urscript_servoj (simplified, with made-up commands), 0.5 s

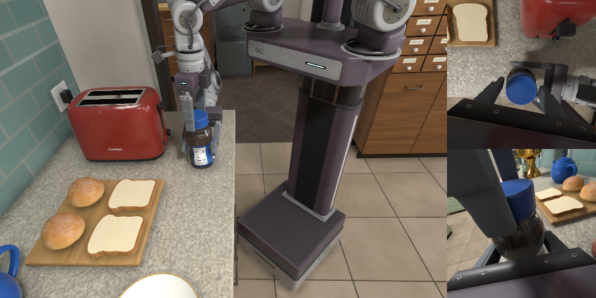R joints 5 79 118 139 79 -13, 485 -55 62, 70 59 -41, 65 -76 0, 77. L joints -32 53 73 1 51 153, 469 -71 159, 2 -4 -100, -85 -53 0, 78. Torso joints 813. Camera 837 473 551, -51 -60 -61, -73 68 -6
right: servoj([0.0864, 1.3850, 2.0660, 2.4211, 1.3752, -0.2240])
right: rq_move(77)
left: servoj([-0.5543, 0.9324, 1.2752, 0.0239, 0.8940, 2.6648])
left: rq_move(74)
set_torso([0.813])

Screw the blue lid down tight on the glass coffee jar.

right: servoj([0.0890, 1.3854, 2.0647, 2.4169, 1.3749, -0.2215])
right: rq_move(100)
left: servoj([-0.5661, 0.9686, 1.2002, -0.0026, 0.9709, 2.6932])
left: rq_move(116)
